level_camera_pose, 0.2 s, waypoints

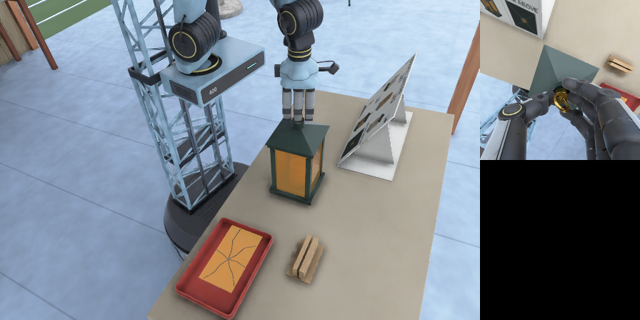R 107 618 848, -1 100 1, -14 1 -99, 20, tips 0 -20 175, 30 12 175, 0 23 178, -30 11 175. Camera 927, -7 68 73, 99 10 0
R527654462499600501486501401020t500500500i500500500m500500500r500500500

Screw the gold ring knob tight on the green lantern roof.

R527654462499600500427499432006t500516493m500485495
